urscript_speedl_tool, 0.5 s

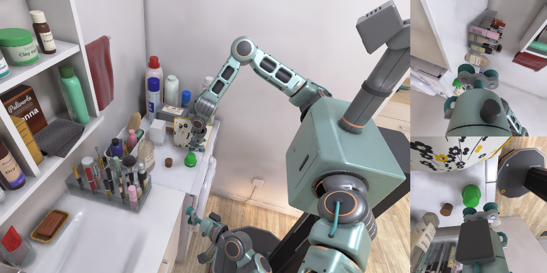R 60 791 793, 2 100 3, 100 -2 -6, 40. L 39 719 401, -75 26 60, -21 -97 16, 40. Camera 1736, 8 66 75, 99 -13 0

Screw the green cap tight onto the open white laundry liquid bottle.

speedl(in_tool([-0.007, -0.001, 0.054, 0.02, -0.08, 0.00]), a=5) # right
rq_move(255) # right
speedl(in_tool([0.000, 0.000, 0.000, 0.00, 0.00, 0.00]), a=5) # left
rq_move(0) # left
